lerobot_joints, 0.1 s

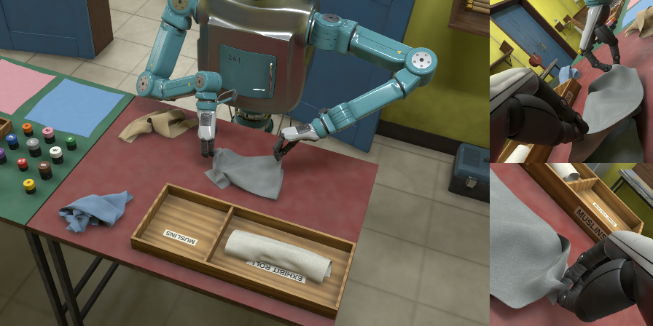R joints 40 16 -54 126 8 -100 54, 435 -25 801, -1 9 -100, 99 15 0, 0, tips 15 43 122, 21 56 124, 4 56 123. L joints 106 81 -121 130 106 -11 -37, 423 194 852, 20 -34 -92, -47 79 -39, 0, tips 12 -46 124, 22 -47 125, 4 -50 127. Torso joints 212. Base. Camera 1644 384 2025, -69 -17 -70, -29 95 6
{"right_j1.pos": 40.3, "right_j2.pos": 16.0, "right_j3.pos": -54.2, "right_j4.pos": 126.4, "right_j5.pos": 7.8, "right_j6.pos": -100.5, "right_j7.pos": 54.2, "right_grip.pos": 0, "right_thumb_x.pos": 15.4, "right_thumb_y.pos": 43.1, "right_thumb_z.pos": 121.7, "right_index_x.pos": 21.1, "right_index_y.pos": 56.2, "right_index_z.pos": 123.9, "right_middle_x.pos": 4.4, "right_middle_y.pos": 55.9, "right_middle_z.pos": 123.5, "left_j1.pos": 105.8, "left_j2.pos": 81.3, "left_j3.pos": -120.8, "left_j4.pos": 130.0, "left_j5.pos": 106.5, "left_j6.pos": -10.9, "left_j7.pos": -37.4, "left_grip.pos": 0, "left_thumb_x.pos": 12.4, "left_thumb_y.pos": -45.6, "left_thumb_z.pos": 124.4, "left_index_x.pos": 22.1, "left_index_y.pos": -47.4, "left_index_z.pos": 124.8, "left_middle_x.pos": 3.8, "left_middle_y.pos": -50.3, "left_middle_z.pos": 126.6, "t1.pos": 211.6, "forward.pos": 0.0, "left.pos": 0.0, "turn_left.pos": 0.0}

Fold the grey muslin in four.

{"right_j1.pos": 40.7, "right_j2.pos": 17.4, "right_j3.pos": -51.1, "right_j4.pos": 129.1, "right_j5.pos": 12.6, "right_j6.pos": -99.3, "right_j7.pos": 52.3, "right_grip.pos": 0, "right_thumb_x.pos": 16.4, "right_thumb_y.pos": 50.1, "right_thumb_z.pos": 119.7, "right_index_x.pos": 20.4, "right_index_y.pos": 50.3, "right_index_z.pos": 121.9, "right_middle_x.pos": 4.4, "right_middle_y.pos": 55.5, "right_middle_z.pos": 123.5, "left_j1.pos": 110.2, "left_j2.pos": 81.5, "left_j3.pos": -122.4, "left_j4.pos": 131.4, "left_j5.pos": 96.1, "left_j6.pos": -13.0, "left_j7.pos": -23.4, "left_grip.pos": 0, "left_thumb_x.pos": 16.7, "left_thumb_y.pos": -60.9, "left_thumb_z.pos": 118.8, "left_index_x.pos": 19.9, "left_index_y.pos": -37.5, "left_index_z.pos": 120.5, "left_middle_x.pos": 4.9, "left_middle_y.pos": -43.2, "left_middle_z.pos": 123.1, "t1.pos": 211.6, "forward.pos": 0.0, "left.pos": 0.0, "turn_left.pos": 0.0}
